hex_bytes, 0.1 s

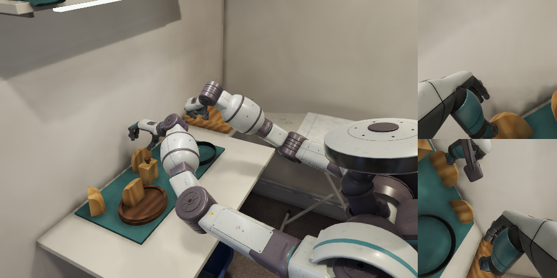R -46 719 1406, 27 79 55, -89 -1 45, 40, tips 22 28 153, 30 88 155, 6 88 155. L -314 776 1264, -42 88 21, 78 47 -41, 62, tips 21 -16 153, 30 -98 155, 6 -100 155. Base. Camera 936, 0 52 86, 100 1 0

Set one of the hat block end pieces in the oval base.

800800800800800800A9F80080080080080080080080080080280B8348008008008C2800800800800800800800800800800800800
